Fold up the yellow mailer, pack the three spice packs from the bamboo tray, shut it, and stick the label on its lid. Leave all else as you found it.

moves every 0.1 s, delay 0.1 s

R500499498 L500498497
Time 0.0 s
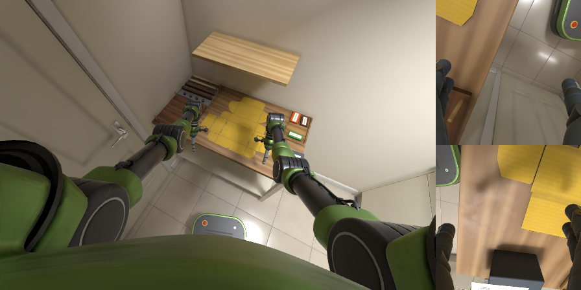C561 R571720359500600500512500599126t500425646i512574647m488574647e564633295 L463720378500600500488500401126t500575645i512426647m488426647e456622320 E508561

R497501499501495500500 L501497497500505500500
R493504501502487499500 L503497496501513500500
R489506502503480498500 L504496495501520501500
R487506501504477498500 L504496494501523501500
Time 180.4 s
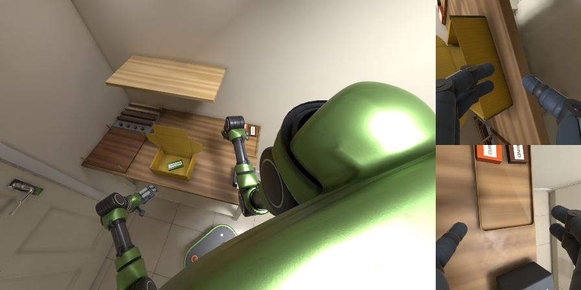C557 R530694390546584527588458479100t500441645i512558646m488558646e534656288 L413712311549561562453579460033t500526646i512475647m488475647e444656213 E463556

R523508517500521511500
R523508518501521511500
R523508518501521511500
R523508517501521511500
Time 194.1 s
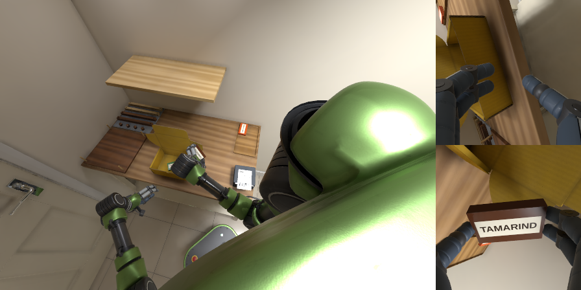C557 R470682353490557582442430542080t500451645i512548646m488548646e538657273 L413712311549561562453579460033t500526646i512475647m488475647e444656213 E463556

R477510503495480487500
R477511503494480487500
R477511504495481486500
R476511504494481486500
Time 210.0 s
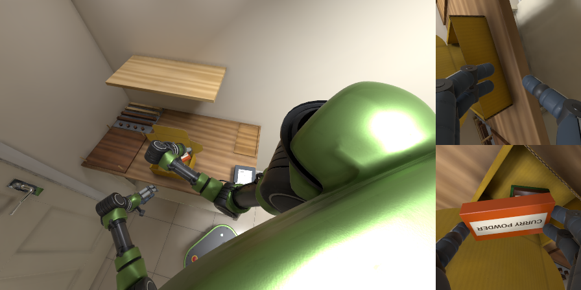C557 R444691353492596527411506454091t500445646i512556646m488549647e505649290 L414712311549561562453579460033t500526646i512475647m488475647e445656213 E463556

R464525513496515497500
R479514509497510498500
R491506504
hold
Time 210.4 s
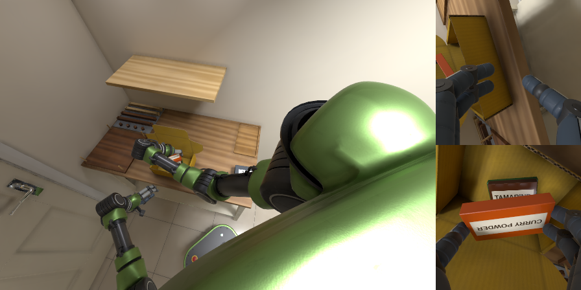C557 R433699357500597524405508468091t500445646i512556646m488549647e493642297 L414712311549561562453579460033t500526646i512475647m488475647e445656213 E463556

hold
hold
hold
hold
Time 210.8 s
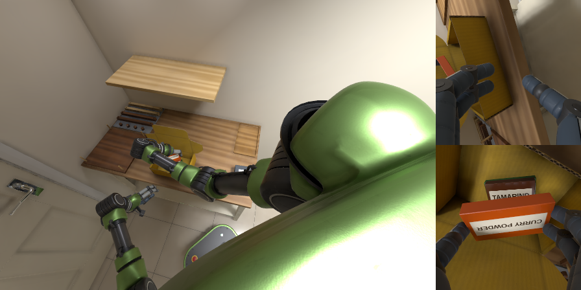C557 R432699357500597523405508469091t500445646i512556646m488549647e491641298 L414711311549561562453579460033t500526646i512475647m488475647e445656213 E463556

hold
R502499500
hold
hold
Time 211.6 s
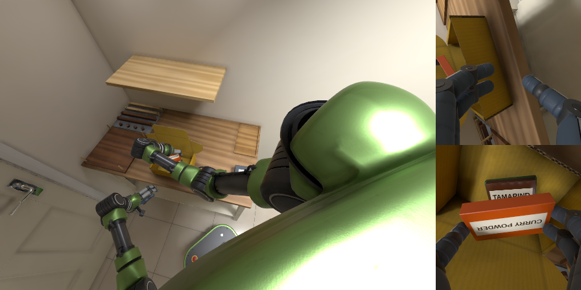C557 R432699357500597523405507469091t500445646i512556646m488549647e492641298 L414712311549561562453579460033t500526646i512475647m488475647e445656213 E463556

R501527501492500502500
R501531501491500502500
R502529501491500502500
R502523500492500502500
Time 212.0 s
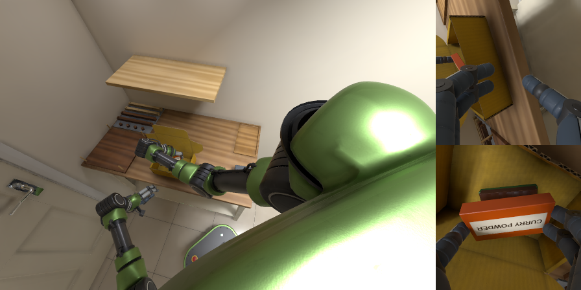C557 R432709358499599514405504469091t500445646i512556646m488549647e490639300 L414712311549561562453579460033t500526646i512475647m488475647e445656213 E463556

R501516500
R501511499497500501500i500486501
R502508499t500509501i500489501m500494500
hold
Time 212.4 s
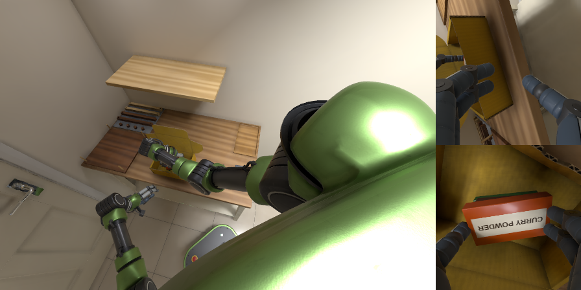C557 R432713358496600508405499469088t500446646i512553646m488550647e489637304 L414711311549561562453579460033t500526646i512475647m488475647e445656213 E463556

hold
hold
R500500500500500500500
hold
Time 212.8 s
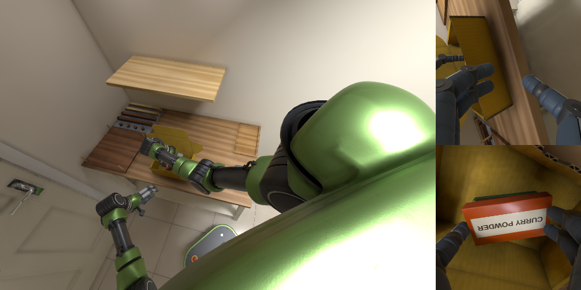C557 R432713358495600507405498469088t500446646i512553646m488550647e489637304 L413712311549561562453579460033t500526646i512475647m488475647e444656214 E463556

hold
hold
hold
R501499499500500500500
hold
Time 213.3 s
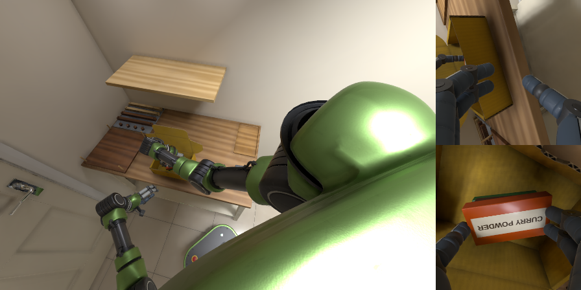C557 R432713358495600507405497469087t500446646i512550647m488550647e489638304 L414711311549561562453579460033t500526646i512475647m488475647e445656213 E463556

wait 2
R501499499500500500500
hold
Rt500510500i500490500m500497500
hold
Rt500508500i500490500
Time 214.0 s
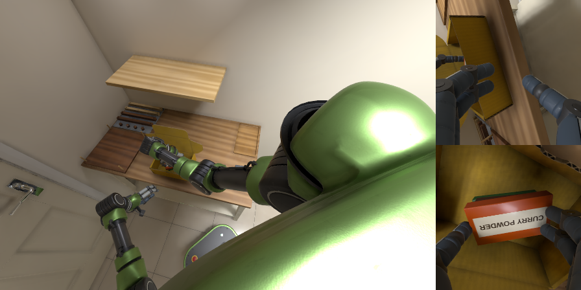C557 R432713358494600507405496469083t500448646i512551647m488546647e490638303 L414711311549561562453579460033t500526646i512475647m488475647e445656213 E463556

Rt500503500i500495500m500499500
Rt500499500i500499500m500501500
Rt500497500i500501500m500502500
Rt500496500i500503500m500504500
Rt500495500i500504500m500506500
Rt500495500i500507500m500512500
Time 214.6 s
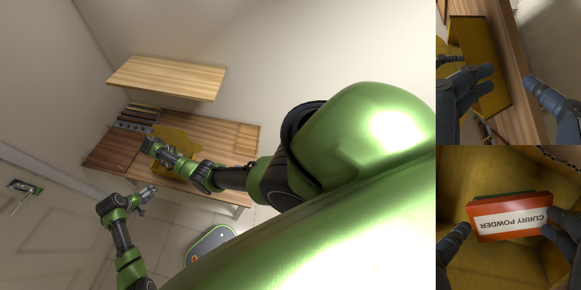C557 R432713358494600507405496469088t500445646i512553647m488547647e490638303 L414711311549561562453579460033t500526646i512475647m488475647e445656213 E463556

Rt500497500i500507500m500513500
Ri500506500m500511500
Rm500503500
Ri500499500m500498500
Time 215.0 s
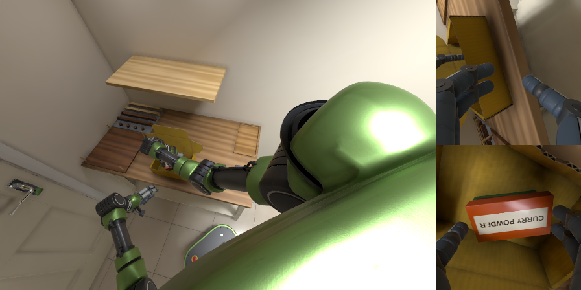C557 R432713358494600506405497469101t500442646i512560647m488561647e490638303 L414712311549561562453579460033t500526646i512475647m488475647e445656213 E463556

hold
Ri500498500
R501495499503500497500
R502488497507500496500
R502475496510500495500
R503462496513500496500
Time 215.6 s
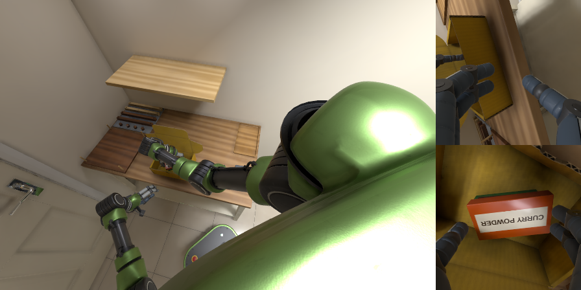C557 R432711358497599510405500468099t500442646i512559647m488558647e490638302 L414711310549561562453579460033t500526646i512475647m488475647e445656213 E463556

R509460498513499500500
R519467498512496504500
R536477497510496506500
R552484494508497506500
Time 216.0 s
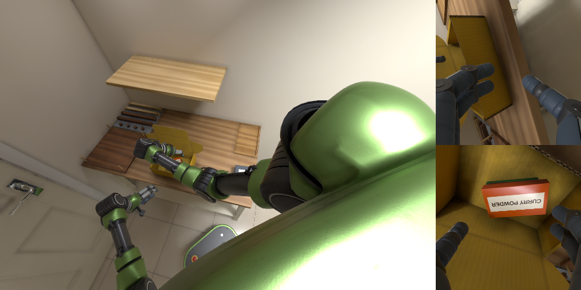C557 R435700358497597524406505468099t500442646i512559647m488558647e496643297 L414712311549561562453579460033t500526646i512475647m488475647e445656213 E463556

R564488491506499504500
R569489490505501503500
R570488491504502502500
R568486495503503501500
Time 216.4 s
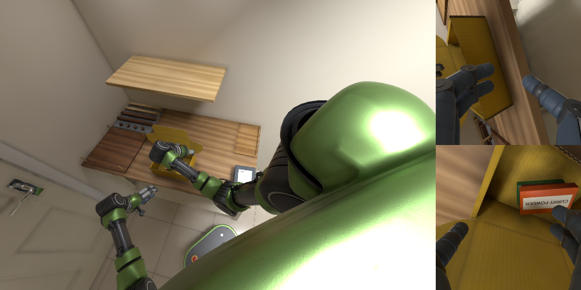C557 R456694355490594532406502466099t500442646i512559647m488558647e520654284 L413711311549561562453579460033t500526646i512475647m488475647e445656213 E463556

R560487498502503500500
R550488501502503499500
R534492501501503499500
R518495500
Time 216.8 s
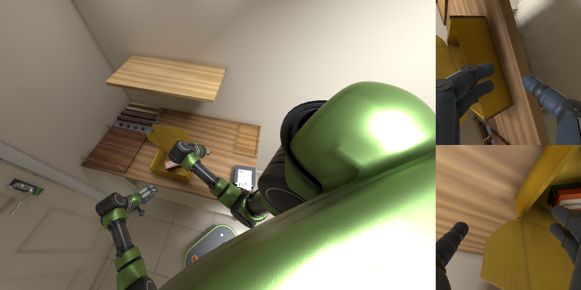C557 R474690355490593534405502468099t500442646i512559647m488558647e529656279 L413711311549561562453579460033t500526646i512475647m488475647e444656213 E463556

hold
hold
hold
hold
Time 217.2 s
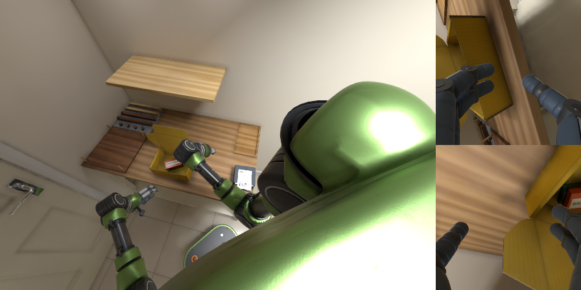C557 R478689356491593535405502470099t500442646i512559647m488558647e532656278 L413712311549561562453579460033t500526646i512475647m488475647e444656213 E463556

hold
B501503498
B503511492
B505522485
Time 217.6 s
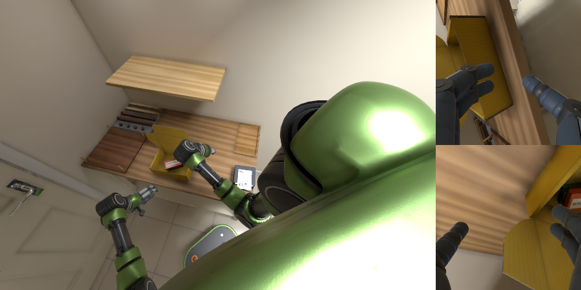C557 R478689355491593535405502470099t500442646i512559647m488558647e531656278 L413711311549561562453578460033t500526646i512475647m488475647e444656213 E463556

B508532478
B511541472
B513549466
B515555461
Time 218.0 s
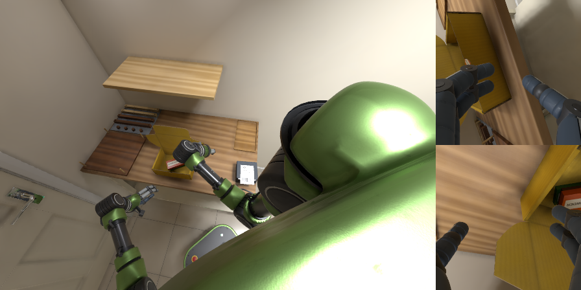C557 R477689355491593535405502470099t500442646i512559647m488558647e532656279 L412711310549561562453578460033t500526646i512475647m488475647e446656213 E463556

B516559457
B517562455
B518564454
B518564455
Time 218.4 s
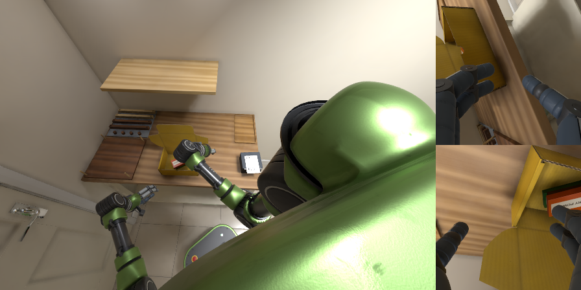C557 R478689356492593535405502470099t500442646i512559647m488558647e533656280 L413711311549561562453579460033t500526646i512475647m488475647e447656214 E463556

B518563456
B516560458
B515555461
B513548466
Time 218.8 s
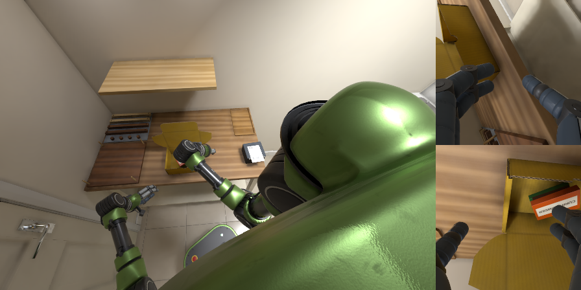C556 R479689356492593535405503470099t500442646i512559647m488558647e533656278 L414712311549561562453579460033t500526646i512475647m488475647e445656214 E463556

B511540471
B508531477
B505521484
B503511492
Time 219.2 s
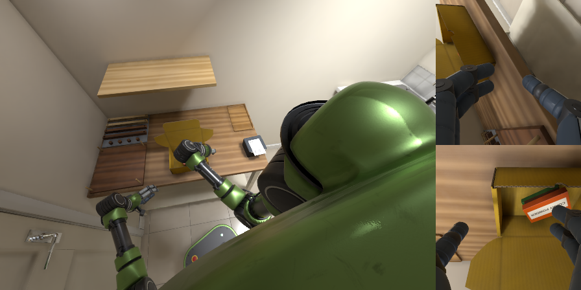C557 R479689356492593535405503470099t500442646i512559647m488558647e534656279 L414712311549561562453579460033t500526646i512475647m488475647e447656214 E463556

hold
hold
hold
hold
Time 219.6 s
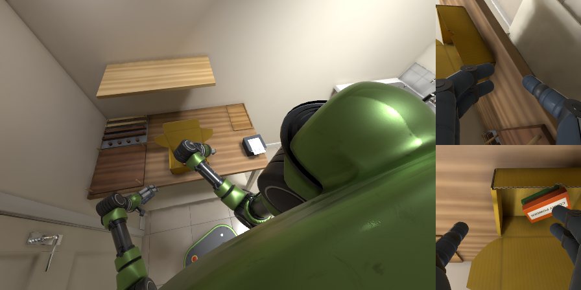C557 R479689355492593535405502470099t500442646i512559647m488558647e532656277 L414711311549561562453579460033t500526646i512475647m488475647e444656213 E463556

hold
R499499499
hold
hold
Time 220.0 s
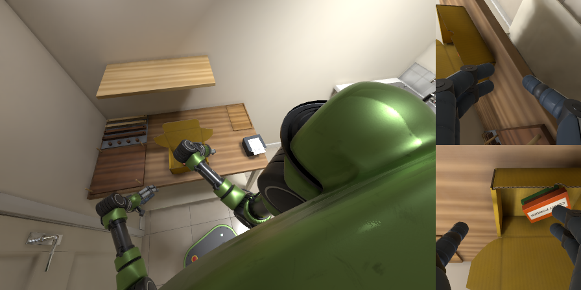C557 R478689356492593535405503470099t500442646i512559647m488558647e532656278 L414712311549561562453579460033t500526646i512475647m488475647e445656213 E463556

hold
R503494508499493499500t500502500i500497500m500496500 L501492508501505504500t500504500i500496500m500496500
R505488516498487497500t500510500i500489500m500488500 L499486518501511508500t500505500i500495500m500495500
R506483524498482496500 L498480526501516512500
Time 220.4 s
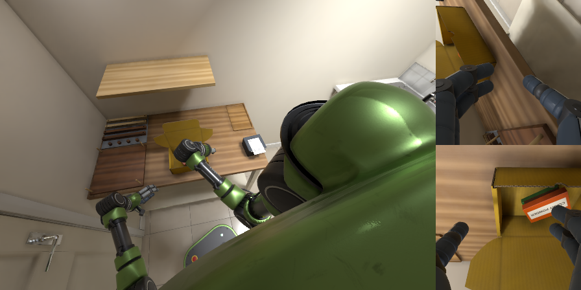C557 R479688357491594534406503467097t500443646i512557647m488556647e531656278 L413710312550562561450578462036t500527646i512474647m488474647e444656214 E463556

R507482526498480495500t500510500i500489500m500488500 L498478529501518513500
R508482527498479495500t500510500i500489500m500488500 L498477530502519514500
R508482526498479495500t500511500i500489500m500488500 L499476530502519514500
R509482526498479495500t500511500i500489500m500488500 L499475530502518514500
